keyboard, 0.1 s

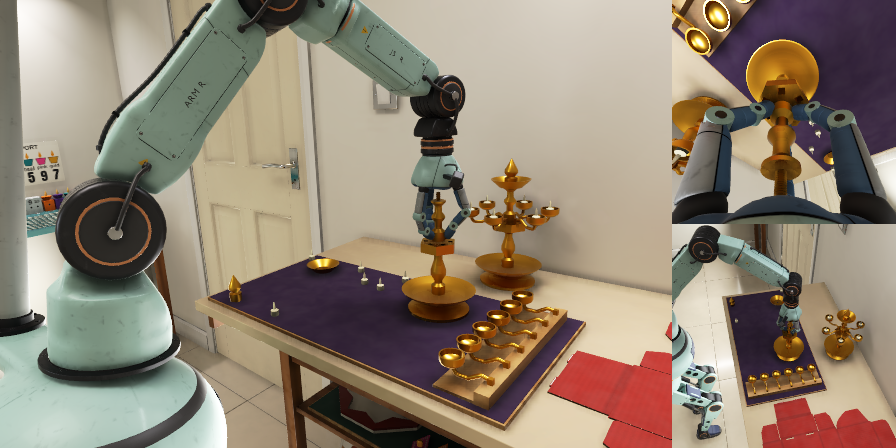R 181 246 847, 0 100 0, -94 0 35, 19, tips 0 -21 144, 12 11 143, -13 9 144. Base. Camera 418, -1 25 97, 100 6 0

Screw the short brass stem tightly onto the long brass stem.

> w1 e12 x15
